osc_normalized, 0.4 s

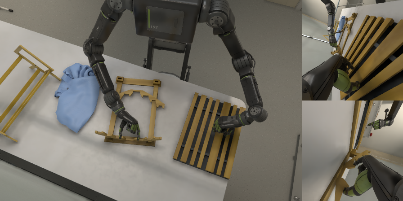R 535 -85 799, 88 10 -46, -11 99 -1, 52, tips 14 2 125, 14 92 125, 6 45 62, -10 43 56, -22 42 50. L 414 368 808, 42 -9 -90, 15 99 -3, 27, tips 15 -18 124, 16 -76 125, 6 -44 74, -10 -40 66, -22 -39 60. Base. Camera 889 120 2009, -43 -10 -90, -21 98 -1

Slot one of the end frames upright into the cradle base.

[0.000, -0.001, 0.009, 0.000, 0.000, 0.000, -0.29, -0.002, -0.151, -0.002, -0.011, 0.152, -0.005, 0.000, -0.003, 0.016, 0.000, -0.007, 0.013, -0.001, -0.006, 0.013, 0.000, 0.000, 0.000, 0.000, 0.000, 0.000, 0.44, 0.000, 0.000, 0.000, 0.000, 0.000, 0.000, 0.000, 0.000, 0.000, 0.000, 0.000, 0.000, 0.000, 0.000, 0.000, 0.000, 0.000, 0.000]
